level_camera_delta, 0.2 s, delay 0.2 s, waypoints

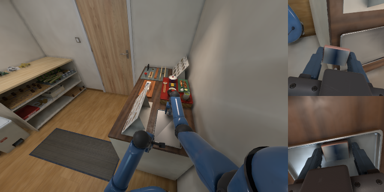R 249 729 593, 0 100 1, 97 0 -24, 67. L 41 636 271, 24 92 31, 40 -38 83, 54. Base. Head -9 41. Camera 1569, 0 65 76, 100 0 0

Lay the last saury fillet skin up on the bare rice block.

R500500500499500500485 L500500500500500500499 B500500500
